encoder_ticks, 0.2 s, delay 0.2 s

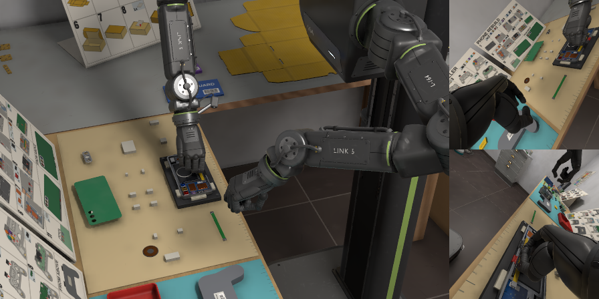R joints 94 16 -144 99 -16 2 100, 416 -7 17, 0 1 -100, 8 100 1, 0, tips 14 34 89, 17 40 90, 5 37 57, -8 33 51, -17 33 46. L joints 95 86 -123 134 43 -40 45, 395 271 128, 0 0 -100, -92 38 -1, 1, tips 14 -29 91, 15 -49 92, 6 -36 62, -8 -34 55, -18 -33 49. Torso joints 817. Base. Camera 749 1248 1084, -24 -75 -61, -95 31 0
3123,2230,415,3173,1862,2068,3184,0,14,34,89,17,40,90,5,37,57,-8,33,51,-17,33,46,3127,3021,654,3568,2539,1598,2565,1,14,-29,91,15,-49,92,6,-36,62,-8,-34,55,-18,-33,49,817,0,0,2048

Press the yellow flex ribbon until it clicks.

3128,2227,411,3176,1865,2066,3186,0,16,43,85,18,33,85,5,37,54,-8,34,49,-18,34,44,3128,3019,655,3566,2544,1597,2562,1,14,-29,91,15,-49,92,6,-36,62,-8,-34,55,-18,-33,49,816,0,0,2048
